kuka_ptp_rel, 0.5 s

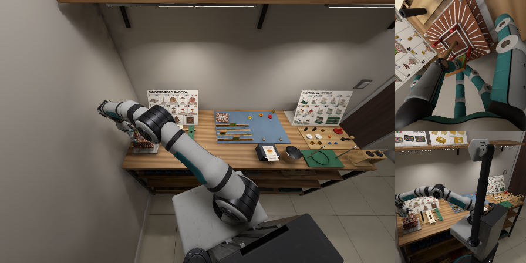R joints -35 58 56 -17 62 -27, 693 369 1068, 22 -16 -96, 35 93 -8, 4, tips 0 -9 146, 90 -30 145, 6 8 147, -6 8 146, -90 -29 145. Torso joints 821. Base. Camera 14 163 1761, 58 -22 -78, -35 -94 0

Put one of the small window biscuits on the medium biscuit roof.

PTP_REL {A1 0.78, A2 2.24, A3 -2.68, A4 2.43, A5 1.22, A6 -1.75}
GRIP(0.0)
